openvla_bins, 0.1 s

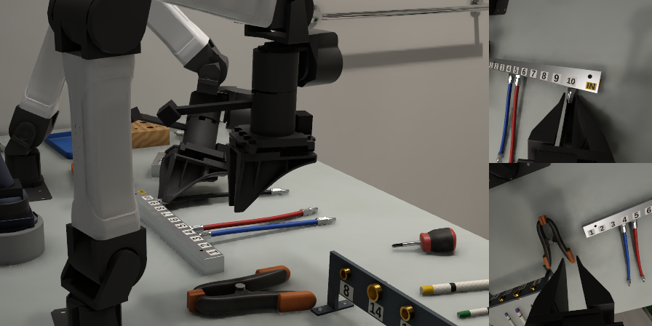R -10 48 1046, -4 96 29, -30 -29 91, 21. L -132 56 1343, -14 94 -30, -42 21 88, 19. Camera 1278, 2 -95 -30

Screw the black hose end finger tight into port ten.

128 128 128 128 128 128 71 130 128 126 163 123 144 65
